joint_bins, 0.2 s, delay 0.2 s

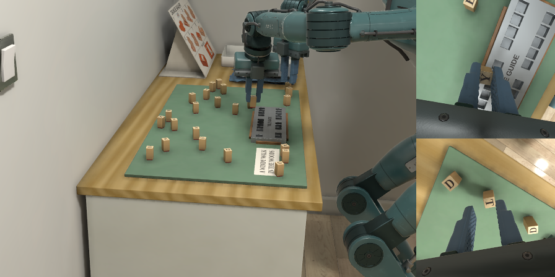R joints 105 54 -120 119 -91 70 -160, 388 -222 67, 0 1 -100, -69 72 0, 27. L joints 90 29 -98 94 93 -69 -18, 484 52 87, 4 -23 -97, -99 -14 -1, 15. Torso joints 245. Base. Camera 434 1583 562, 10 -93 -36, -99 -12 2

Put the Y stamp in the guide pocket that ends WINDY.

128 128 128 128 128 128 128 62 128 129 128 130 127 129 128 24 128 128 128 128
